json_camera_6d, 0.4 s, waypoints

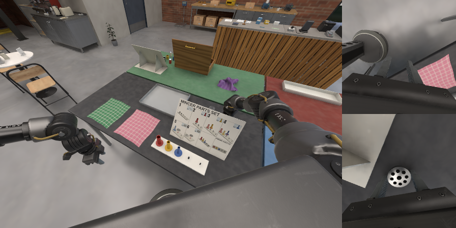R 406 101 931, 0 64 77, -25 -75 62, 59. L -373 236 616, 0 64 77, -24 -75 62, 42. Base. Head -14 50. Camera 796, 0 -64 -77
{"right": {"position": [0.406, 0.101, 0.931], "rotation": [-0.969, 0.193, -0.156, -0.248, -0.745, 0.619], "gripper": 0.059}, "left": {"position": [-0.373, 0.236, 0.616], "rotation": [-0.970, 0.190, -0.155, -0.245, -0.748, 0.617], "gripper": 0.042}, "base": [0.000, 0.000, 0.000], "head": [-0.249, 0.880]}

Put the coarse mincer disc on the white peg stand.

{"right": {"position": [0.405, 0.055, 0.875], "rotation": [-0.968, 0.194, -0.157, -0.250, -0.746, 0.617], "gripper": 0.049}, "left": {"position": [-0.373, 0.236, 0.616], "rotation": [-0.970, 0.190, -0.155, -0.245, -0.748, 0.617], "gripper": 0.042}, "base": [0.000, 0.000, 0.000], "head": [-0.249, 0.882]}
